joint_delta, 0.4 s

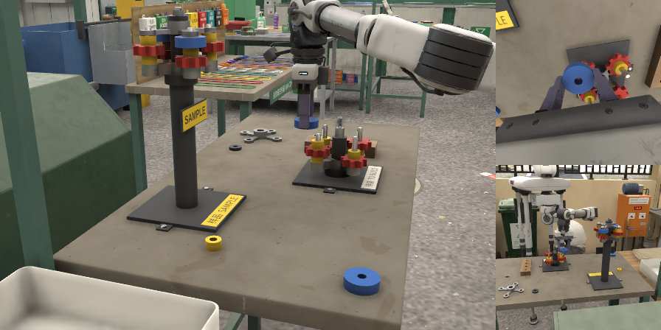R joints -46 100 79 109 77 98 129, 693 -74 993, -1 0 -100, -23 -97 0, 48. Torso joints 614. Base. Camera 794 1013 1265, 2 -94 -33, -100 -2 0

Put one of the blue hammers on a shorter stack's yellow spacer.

R575515493553477485406490 B500500500
